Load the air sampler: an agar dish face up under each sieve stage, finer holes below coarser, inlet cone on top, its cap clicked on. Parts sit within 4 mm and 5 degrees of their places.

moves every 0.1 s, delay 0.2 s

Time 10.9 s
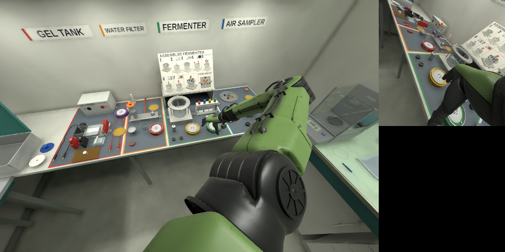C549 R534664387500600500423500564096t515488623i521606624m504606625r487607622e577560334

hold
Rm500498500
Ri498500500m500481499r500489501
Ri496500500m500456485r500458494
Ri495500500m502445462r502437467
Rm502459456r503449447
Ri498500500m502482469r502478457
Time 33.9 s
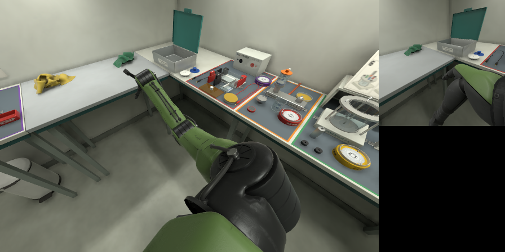C549 R429609410443581515525500597096t512489623i521605624m504629614r484620610e496603329

R460503461500486499500m500504499r500504499
R461503459500486499500m500504499r500504499
R462503458500486499500m500504499r499504499
R464503456500486499500m500504499r499504498
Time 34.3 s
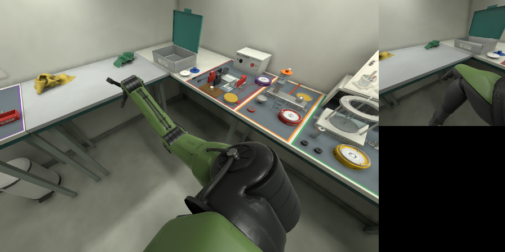C549 R412610394443582504506500600096t512489623i521605624m504635613r484626608e487605322

R466502456500486499500m500504498r499504498
R467502455500486499500m500504498r500504498
R470502456500487499500m500504498r500504498
R474503458500487499500m500504498r500503498
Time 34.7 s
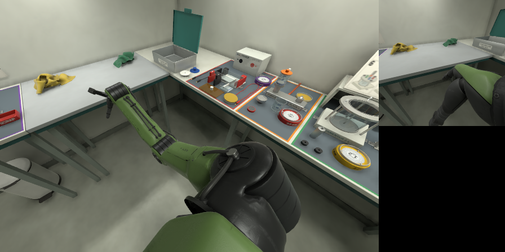C549 R397612376444583492485500599096t512489623i521605624m504640611r483632606e478607313

R479504464500489499500m500504498r500503498
R484505472500492499500m500504497r500503498
R490504482500495500500m500504497
Rm500504497r500503499
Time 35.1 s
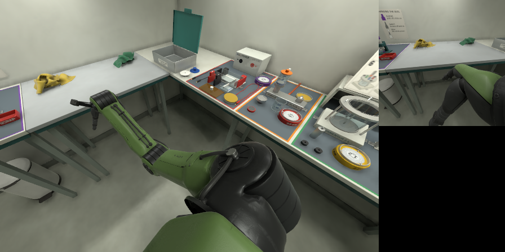C549 R387613359448584483467500595096t512489623i521605624m504646608r483636604e472608304

R499501498m500503497r500503499
Rm500503497r500503498
Rr499504496
Rt512500500m500502498
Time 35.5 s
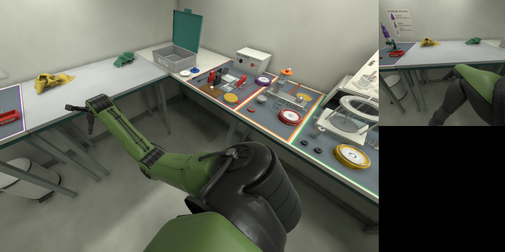C549 R384614354449584480463500593096t512489623i521605624m504651604r483641602e471609301

hold
Rt510500500r500501499
Rt506500500
Rt505500500
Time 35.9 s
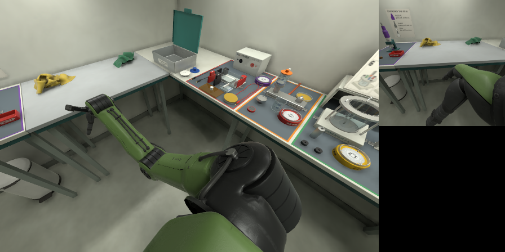C549 R384614354449584480463500593096t521489623i521605624m504653602r482644598e471609301

Rt506499500
Rt505499500
hold
hold
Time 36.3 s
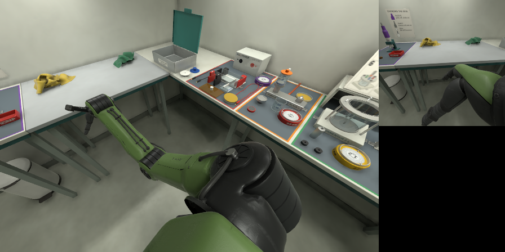C549 R384614354449584480463500593096t529489623i521605624m504653602r482645597e471609301

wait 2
B494500494
B483500481
B469501466
R504496498 B457502452
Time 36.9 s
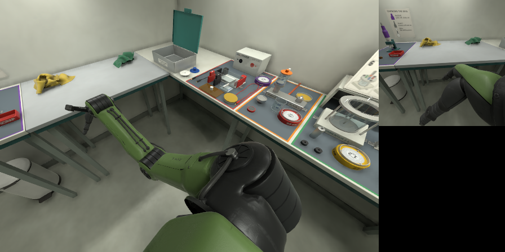C549 R384614354449584480463500593096t532488623i521605624m504653602r482645597e471609301

R504497499 B447503442
B440503435
B437504432
R500499499 B436504430
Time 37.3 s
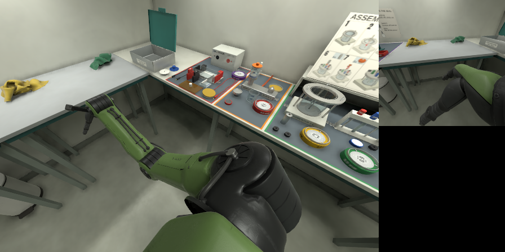C549 R384614354449584480463500593096t532488623i521605624m504653602r482645597e471609301

B438504432
B443503439
B450503447
B461502458
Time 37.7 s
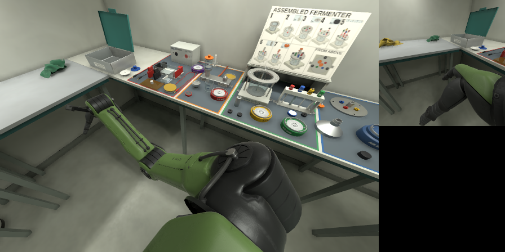C549 R384614354449584480463500593096t532488623i521605624m504653602r482645597e471609301

B473501472
R497502501 B487501488
R496502500 B501500492
B516500484
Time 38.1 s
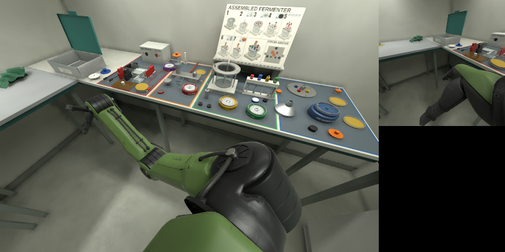C549 R384614354449584480463499593096t532488623i521605624m504653602r482645597e470609302

R499502502 B529500468
R500502503 B541499453
B551498439
R500501502 B558497431
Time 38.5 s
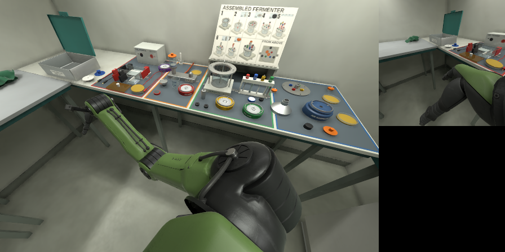C549 R384614354449584480463499593096t532488623i521605624m504653602r482645597e471609302

B563496428
B565496426
B563496428
B558496433
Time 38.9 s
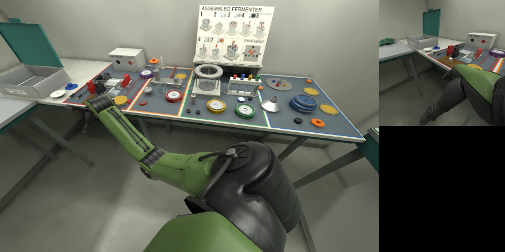C549 R385614354449584481463499593096t532488623i521605624m504653602r482645597e471609302

B551497442
R501499499 B540497455
B528498469
R501498498500500500500 B515499484
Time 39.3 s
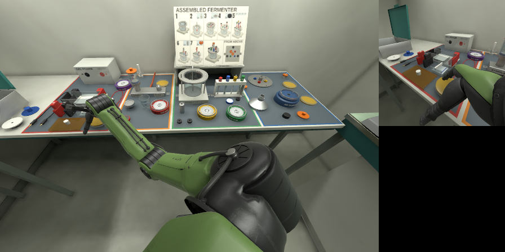C549 R385614354449584480463500593096t532488623i521605624m504653602r482645597e471609301

R501498497
hold
R501499499
R500500501
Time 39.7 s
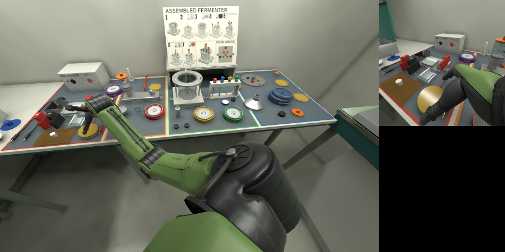C549 R384614354449584480463500593096t532488623i521605624m504653602r482645597e471609301

hold
hold
hold
R495506500501500502500
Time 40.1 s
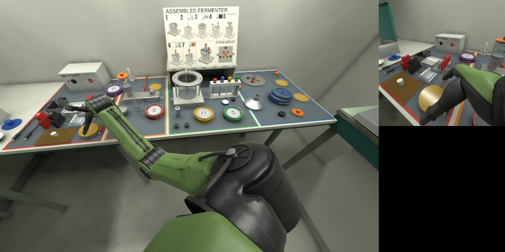C549 R384614354449584480463500593096t532488623i521605624m504653602r482645597e471609301

R489513501502499504500
R488519500502499504500
R490519500502500504500
R493518500502500503500
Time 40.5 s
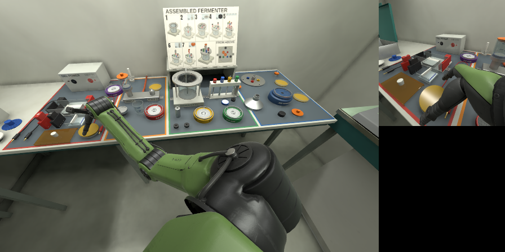C549 R382617354447583481463498593096t532488623i521605624m504653602r482645597e471609300

R496517500
R498513500
R499509500
hold
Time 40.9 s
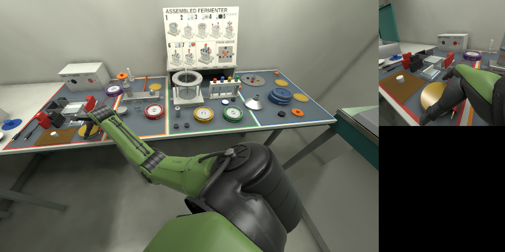C549 R378624354444581483463494593096t532488623i521605624m504653602r482645597e472611298

hold
hold
Rt498499500i501503499
Rt498500500i501501500
hold
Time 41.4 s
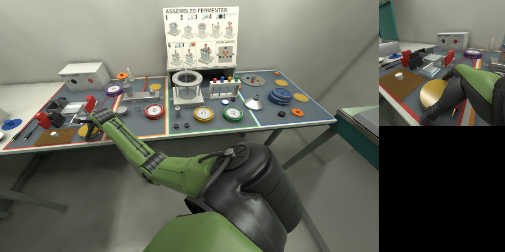C549 R378627354444581483463494593096t531488623i521606624m504653602r482645597e472612298

hold
Rt499499500i500499501
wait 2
Rt500501500i500502499
Rt501502500
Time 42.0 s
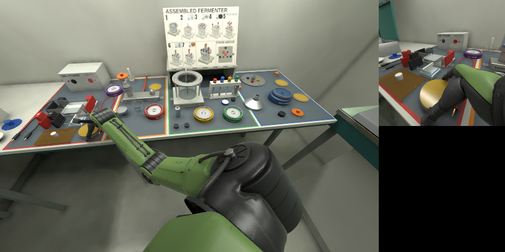C549 R378627354444581483463494593096t529487623i521604625m504653602r482645597e472612298

hold
Rt500499500
Rt502498499
Rt501498500
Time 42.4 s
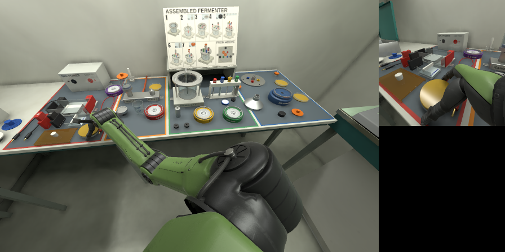C549 R378627354444581483463494593096t530489623i521603625m504653602r482645597e472612298

Rt499500500
Rt498499500
hold
Rt500499500
Rt500501500
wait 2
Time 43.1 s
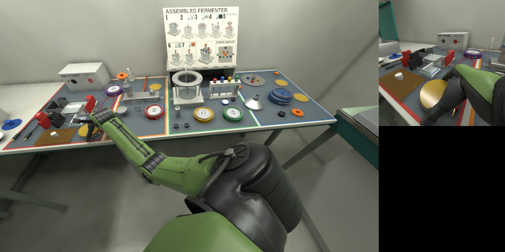C549 R378627354444581483463494593096t529486622i521603625m504653602r482645597e472612298

Rt500499500
Rt502499500
Rt500499500
Rt500502500
Rt499503501
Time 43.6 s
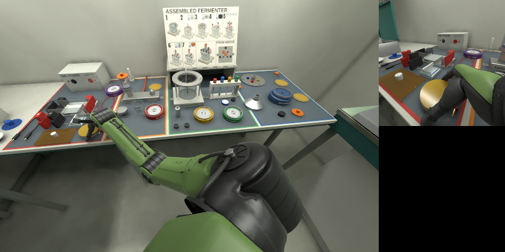C549 R378627354444581483463494593096t530487623i521603625m504653602r482645597e472612298

Rt500502500
R499499500t500499500
hold
R499499500
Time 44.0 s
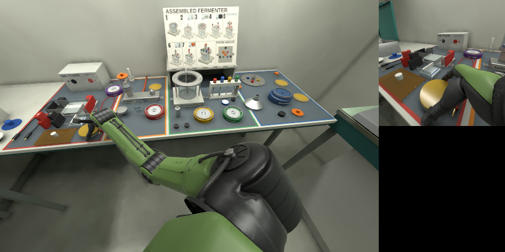C549 R378627354444581483463494593096t530489623i521603625m504653602r482645597e472612298

Rt500501500
hold
hold
Rt500499500
Rt501498500
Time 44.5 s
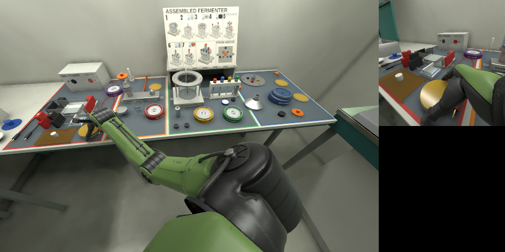C549 R378626354444581483463494593096t530488623i521603625m504653602r482645597e472611298

hold
hold
Rt500499500
hold
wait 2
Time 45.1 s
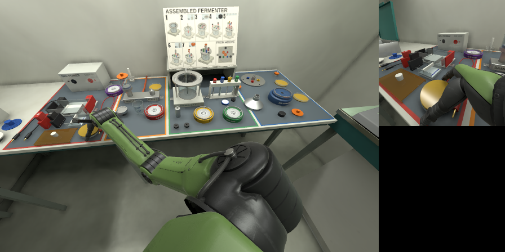C549 R378626354444581483463494593096t530486622i521603625m504653602r482645597e472611298

hold
Rt500501500
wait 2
Rt500506501i500506498
hold
Rt500504501i500504498
Rt502500500
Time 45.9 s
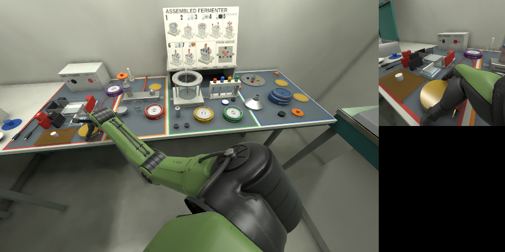C549 R378626354444581483463494593096t530488622i521604625m504653602r482645597e472611298

Ri500497501
Rt501499500i500493502
Rt499500500i500493502
Ri500496501
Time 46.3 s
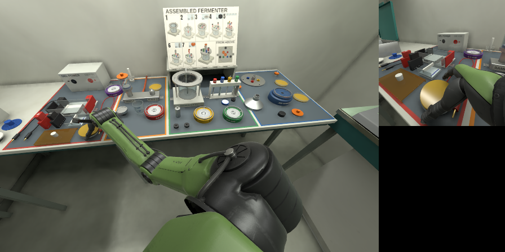C549 R378626354444581483463494593096t532491623i521607623m504653602r482645597e472611298

Rt499501500i500496500
hold
Rt501500500i500496500
Rt502500500i500495500
hold
Rt500501500
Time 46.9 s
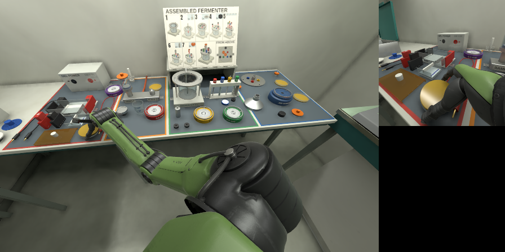C549 R378626354444581483463494593096t532492623i521596625m504653602r482645597e472611298

hold
Rt500499499
Rt503497499i500499501
hold
Rt503498499
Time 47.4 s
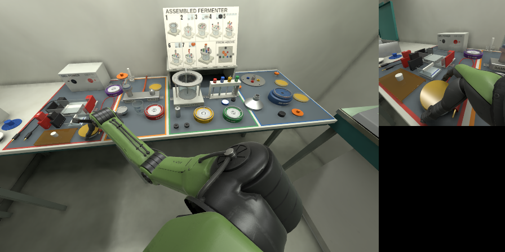C549 R378626354444581483463494593096t532492623i521593625m504653602r482645597e472611298

Rt499500500
Rt497502501i500501500
Rt498503501i500501499
R498499500498500498500
R497498500496500497500
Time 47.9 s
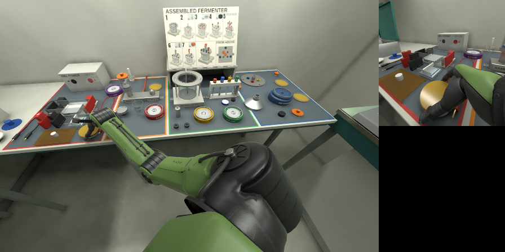C549 R378626354444581483463494593096t534489622i521593626m504653602r482645597e472611298

R497497500496500496500t501501500
R498498500496500496500t501500500
hold
hold
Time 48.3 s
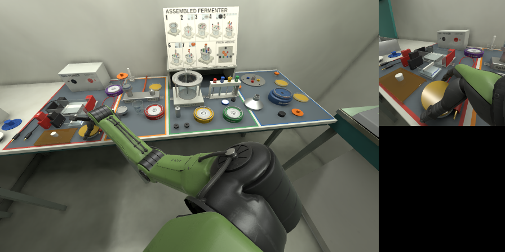C549 R377626354447582479463499593096t533492623i521594625m504653602r482645597e470609300

hold
Rt489495500
hold
Rt490496500
Rt494499500
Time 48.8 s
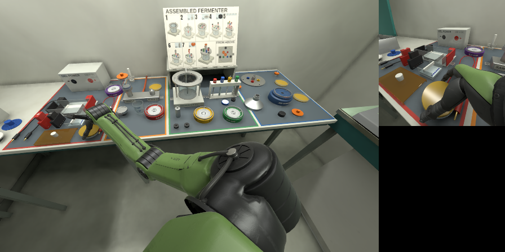C549 R377625354449583478463502593096t532491623i521594625m504653602r482645597e469607301

hold
hold
Rt499500500
hold
hold
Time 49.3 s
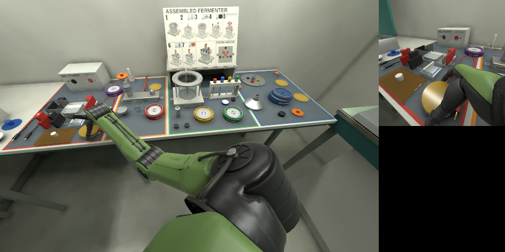C549 R377625354449583478463502593096t520487623i521594625m504653602r482645597e469607301

Rt495508501i500497500
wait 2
Rt503498499i500498500
Rt501497499i500496501
Ri499494502
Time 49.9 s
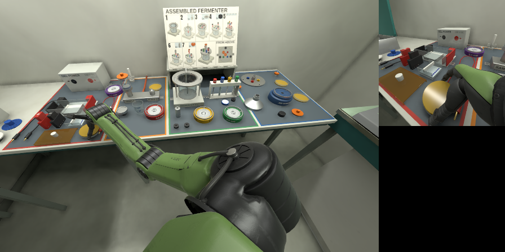C549 R377625354449583478463502593096t515492623i521593625m504653602r482645597e469607301

Rt501499500i499494501
hold
Rt502500500
Rt503501500i500500499
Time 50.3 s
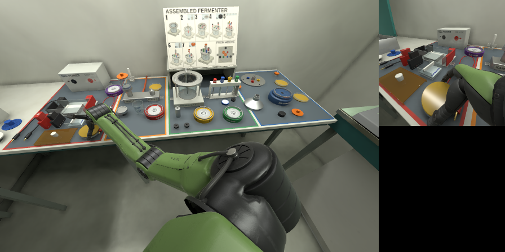C549 R377625354449583478463502593096t517488622i521589626m504653602r482645597e469607301

Ri501503499
Rt502501501i501505498
Rt503501501i501505499
Rt502502501i500501500
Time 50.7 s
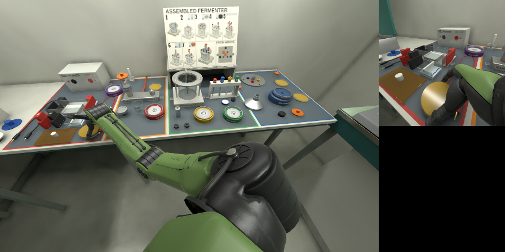C549 R377625354449583478463502593096t520488622i521590625m504653602r482645597e469607301

Rt496504501i500499501
Rt493504501
Rt495503501i500498501
Rt502499499
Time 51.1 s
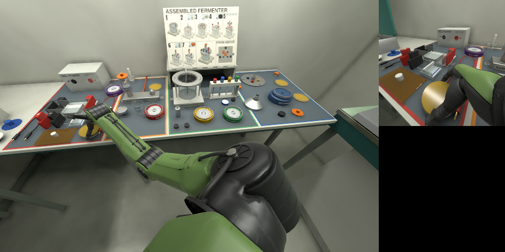C549 R377625354449583478463502593096t520490623i521592625m504653602r482645597e469607301

Ri499497500
Ri499496500
Ri499496500
Rt500500501
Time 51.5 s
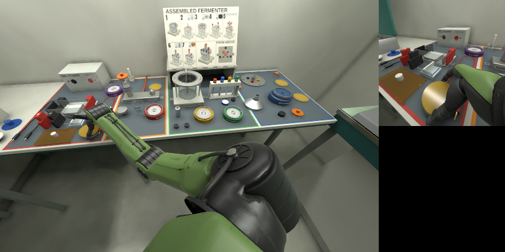C549 R377625354449583478463502593096t520490622i521591625m504653602r482645597e469607301

Ri500498500
Rt502500501i501499500
Rt506500500i501501500
Rt506497499i500505500
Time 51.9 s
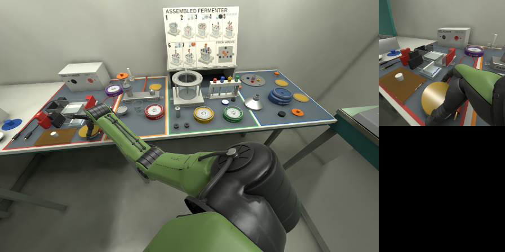C549 R377625354449583478463502593096t520488623i520589625m504653602r482645597e469607301

Rt508494498i498496502
Rt502497499i499497501
Rt494500501i500500501
Rt490503501i500505500
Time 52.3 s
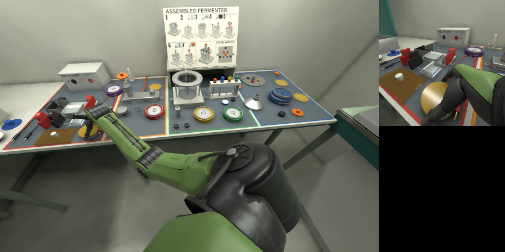C549 R377625354449583478463502593096t528485622i520590627m504653602r482645597e469607301

Rt492502501
Rt494502501i500505500
Ri501505500
Ri501505499
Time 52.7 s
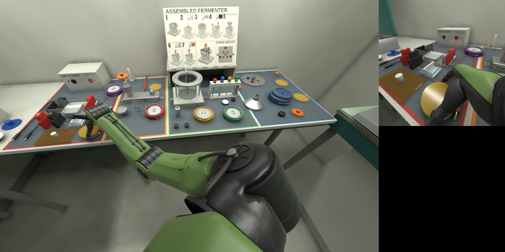C549 R377625354449583478463502593096t519486623i520593627m504653602r482645597e469607301

Ri501507498
hold
hold
R501500499
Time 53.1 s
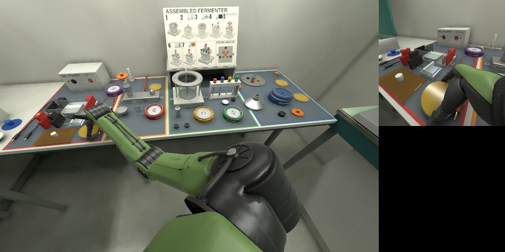C549 R377625354449583478463502593096t517487623i521598627m504653602r482645597e469607301

R502500497
R503500496
R503500496
R503501497t499500500
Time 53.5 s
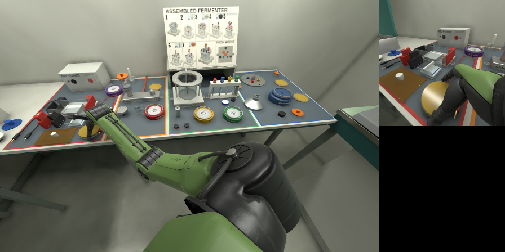C549 R377625353448583478463502593096t516487623i521600626m504653602r482645597e469608300

R502500497
R501500498
R500500499501499500500
hold
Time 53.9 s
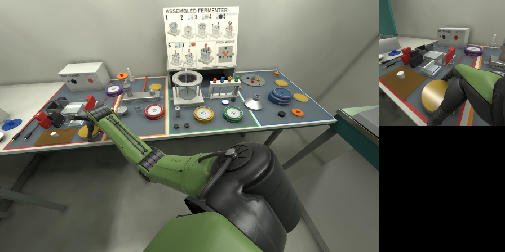C549 R378625352448583477463502593096t516488623i521601626m504653602r482645597e470609299

R500500500500500500500
hold
Rt500505501
Rt499509501
hold
Rt499503500
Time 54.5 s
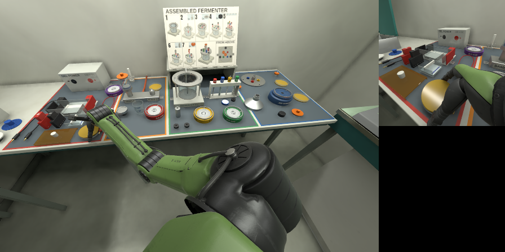C549 R379626352449583478462501593096t515488623i521601626m504653602r482645597e470610299

Rt503496499
Rt503496500i500503499
Rt503496499
Rt502497499i500502499
